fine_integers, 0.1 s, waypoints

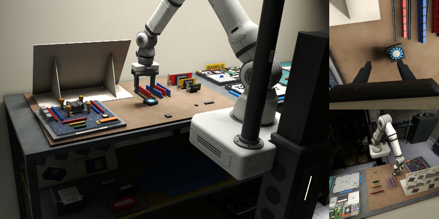R 526 195 932, 0 1 -100, -2 -100 -1, 62. Base. Camera -696 832 1430, 78 -48 -39, -50 -86 6
52601,19478,93240,-31315,330,-33,6213,0,0,0

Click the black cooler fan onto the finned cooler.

53162,16399,92383,-31268,-2864,-50,6213,15,5,-6
